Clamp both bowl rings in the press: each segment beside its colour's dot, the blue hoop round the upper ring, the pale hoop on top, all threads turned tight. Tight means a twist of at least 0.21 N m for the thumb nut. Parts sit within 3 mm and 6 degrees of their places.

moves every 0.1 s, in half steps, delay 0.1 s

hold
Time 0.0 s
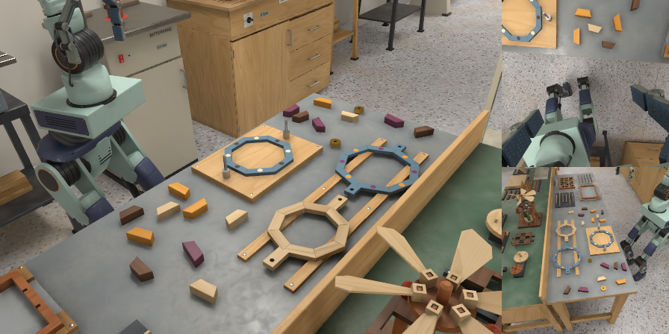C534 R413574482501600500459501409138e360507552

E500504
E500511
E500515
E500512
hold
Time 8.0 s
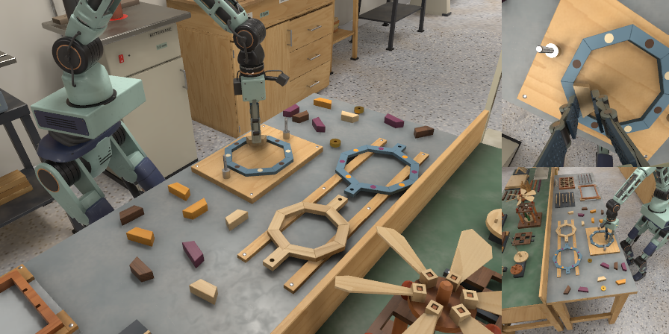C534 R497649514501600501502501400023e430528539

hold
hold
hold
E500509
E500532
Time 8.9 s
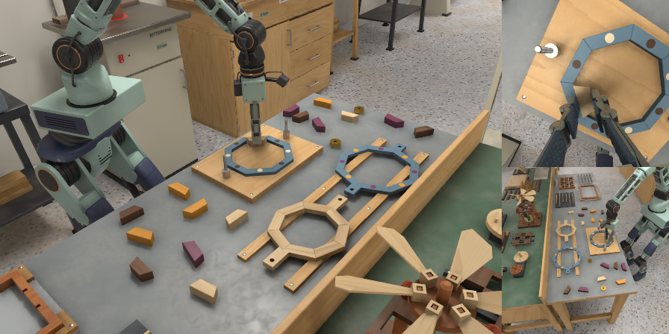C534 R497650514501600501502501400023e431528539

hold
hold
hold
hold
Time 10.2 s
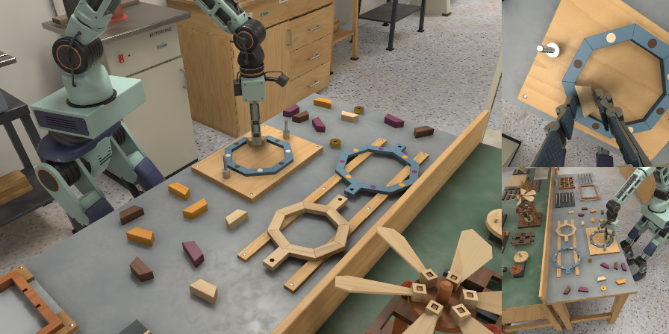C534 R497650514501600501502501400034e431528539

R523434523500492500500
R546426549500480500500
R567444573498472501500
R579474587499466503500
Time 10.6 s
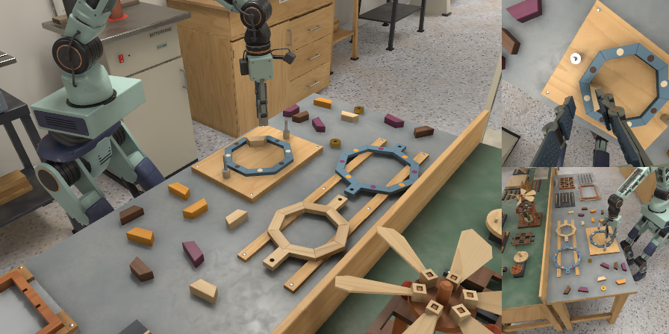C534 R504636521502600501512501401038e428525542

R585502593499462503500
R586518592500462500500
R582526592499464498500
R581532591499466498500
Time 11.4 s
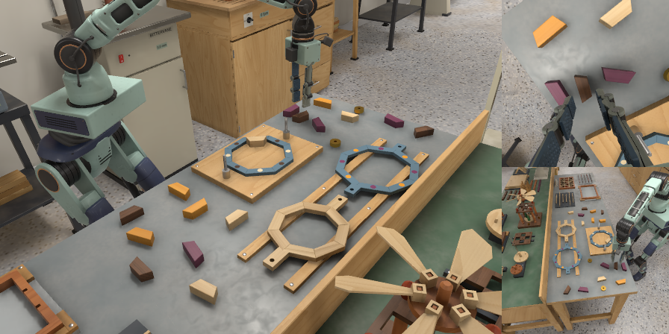C534 R534643555499600500553500415038e450549553

hold
hold
R499502498
R498522497
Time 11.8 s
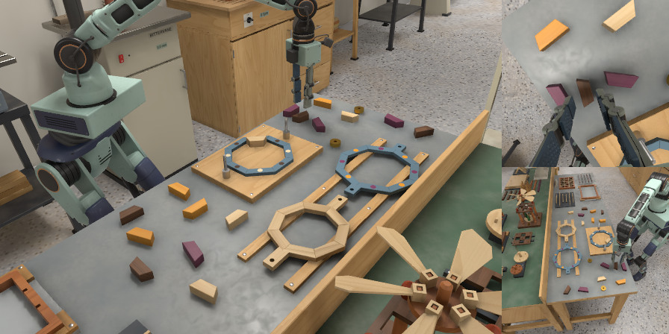C534 R534644556500600500553500415038e450550554

R498542497
R499550498
R500540500
R500524500
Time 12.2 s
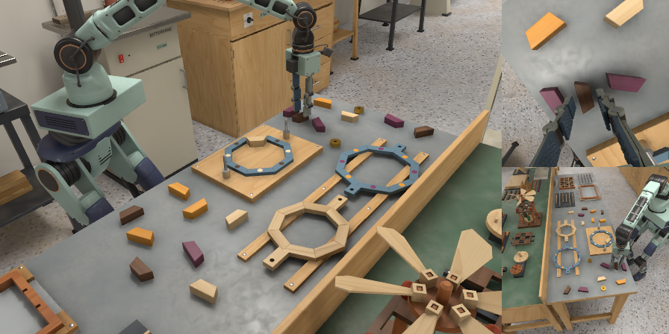C534 R534652555500600500553500415038e452552553

hold
hold
R499498498500498500474
hold
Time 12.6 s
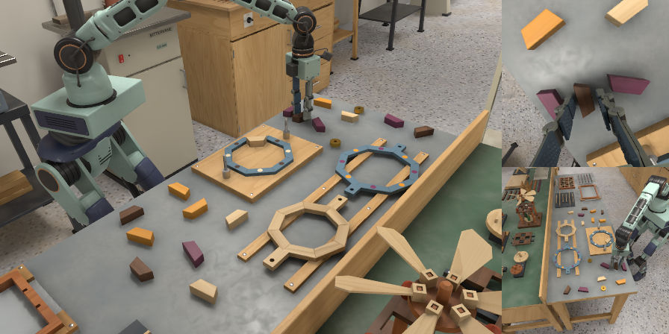C534 R534654555500600500553500415038e452553553

R500500500
hold
hold
hold
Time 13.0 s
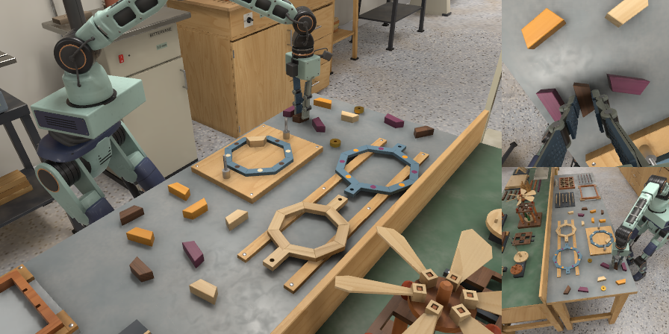C534 R534654555500600500554500416023e452553553

hold
hold
R496472498
R489442490
R469420468500496500500
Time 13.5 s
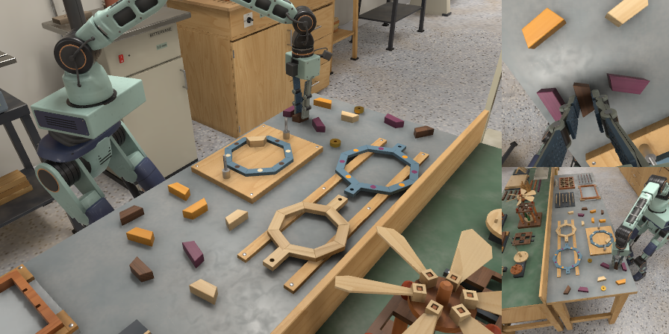C534 R534652555500600500554500416023e452552553

R448418446501492502500
R428432427501490502500
R417454418501488502500
R411474412501486502500e434436469
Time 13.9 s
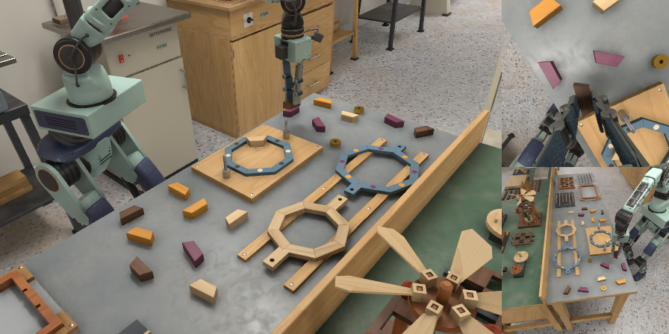C534 R524636545501600500558500418023e441537548

R410484411499484503500e438448471
R410496411499484503500
R410504411499486503500
R413520414498488501500
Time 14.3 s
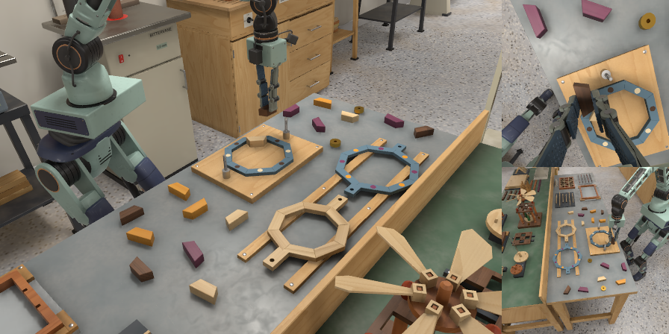C534 R504632525501600500567500426023e427524540

R421534423498490501500
R446546447499492503500
R472548473
R490532492
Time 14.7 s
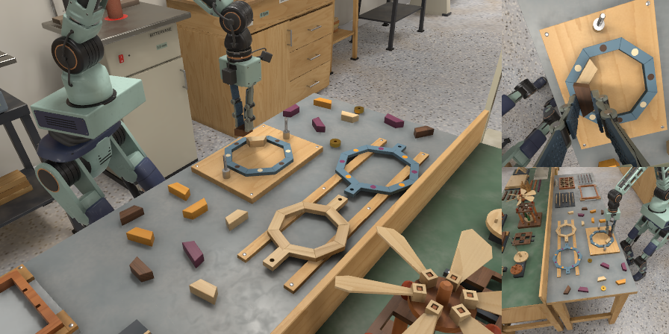C534 R488639509500600500572500431023e419521534

R499510498
hold
hold
R500506500501500497500
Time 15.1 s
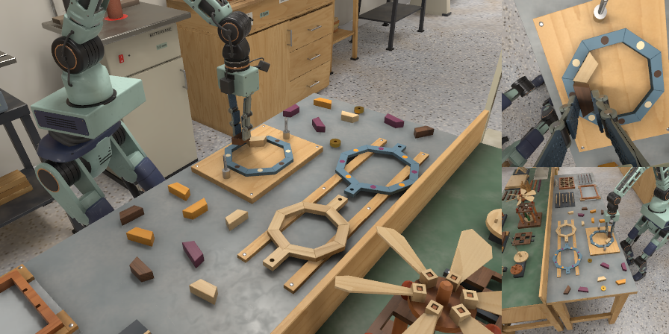C534 R487643508500600500573500431023e421522533

R497514499
R497522499
R500526500
R499522503
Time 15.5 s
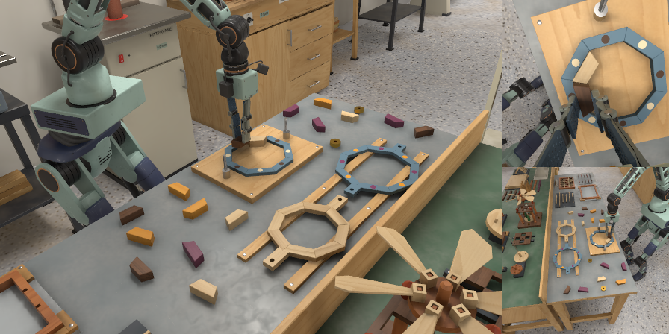C534 R487646508501600500573499431023e421522532

R498514508
R497508507
R499506503
R498504501500500500500
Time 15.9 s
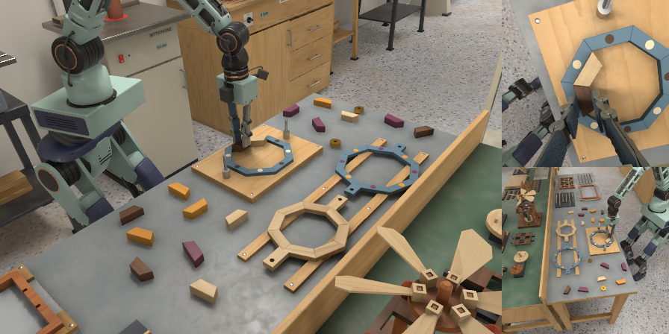C534 R487649509501600500573499431023e423523532

hold
hold
R500500500501500502511
hold
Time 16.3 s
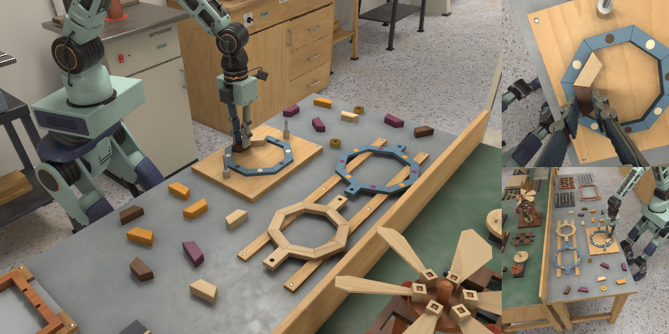C534 R487650509501600500572499431023e423523532

R498500501500500500500
hold
hold
hold
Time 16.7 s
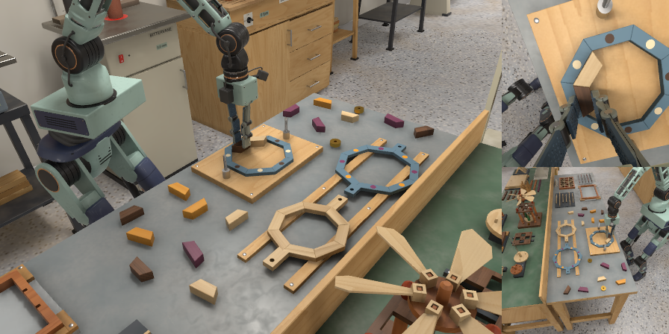C534 R486650509501600500572499431025e423524532

R502496499
R501476494
R501454483500500500504
R498438456
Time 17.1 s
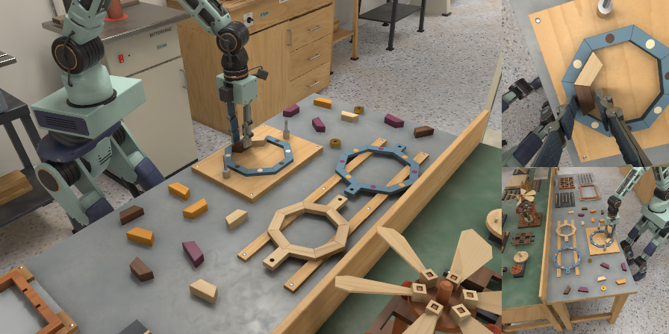C534 R486648509501600500572499431034e422523532

R498438427
R496450402500502500500
R494468392
R495482386501502502500
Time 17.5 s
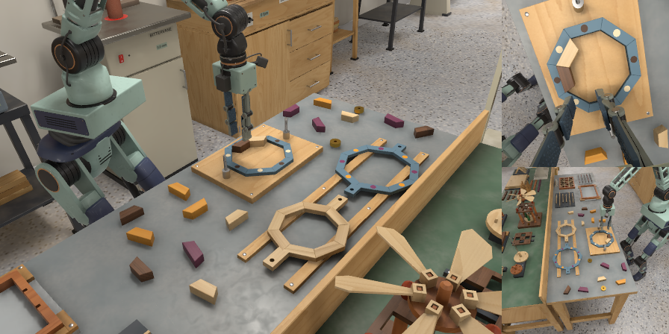C534 R486635495501600500572499431038e418521528

R494490385
R494496382498502501500
R494500385
R495506386498502501500
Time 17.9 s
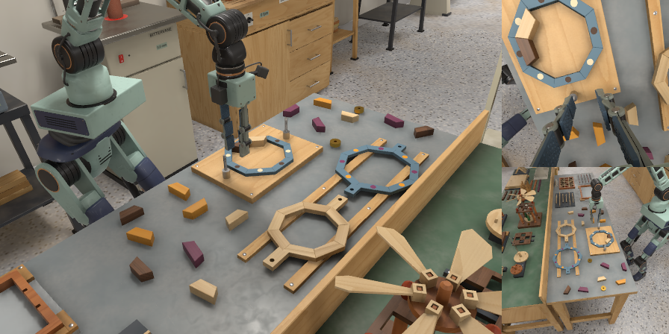C534 R484632470500600501571500430038e420527517

R494514385500504500500
R494528392
R495542405
R498548439
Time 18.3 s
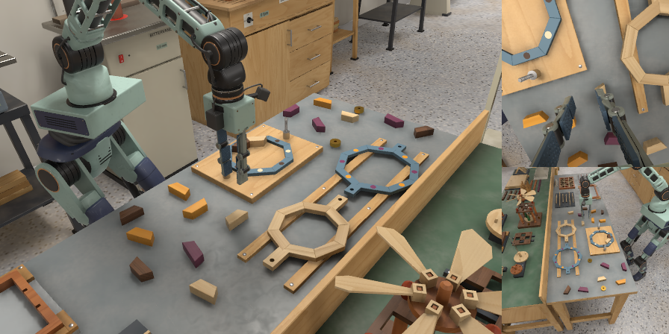C534 R483635445500600501570501428038e424540503

R499544472e513528487
R500526493
R502510499497500499500
hold
